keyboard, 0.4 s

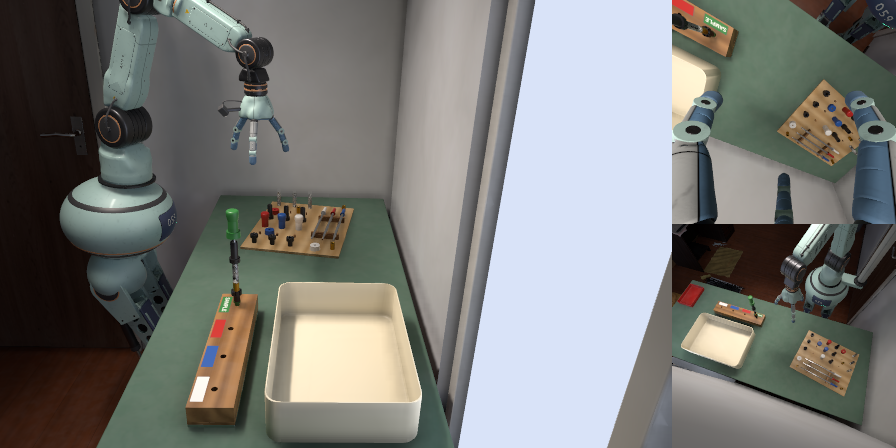R -198 406 1369, 0 100 0, 1 0 100, 142, tips 0 -82 147, 71 41 147, -71 41 147. Base. Camera 776, 1 41 91, 100 -3 0

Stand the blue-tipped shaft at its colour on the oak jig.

B 51 -18 1.8
